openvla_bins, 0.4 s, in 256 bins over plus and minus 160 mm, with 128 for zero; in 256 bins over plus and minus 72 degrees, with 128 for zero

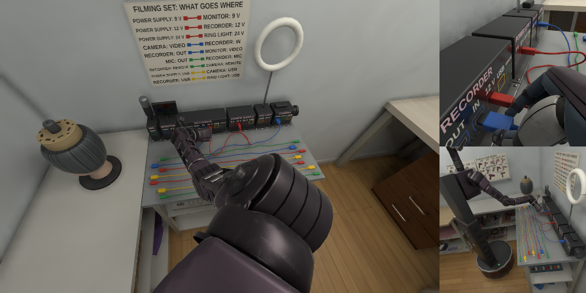R -76 -72 867, -8 -6 100, 99 -14 7, 9, tips 14 24 105, 13 53 106, 6 37 56, -8 35 50, -18 34 45. Base. Head -59 52. Camera 698, 0 -61 -79

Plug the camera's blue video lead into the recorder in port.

127 126 130 129 128 128 0 128 128 128 128 128 128 128 128 128 128 128 128 128 128 128 128 128 128 128 128
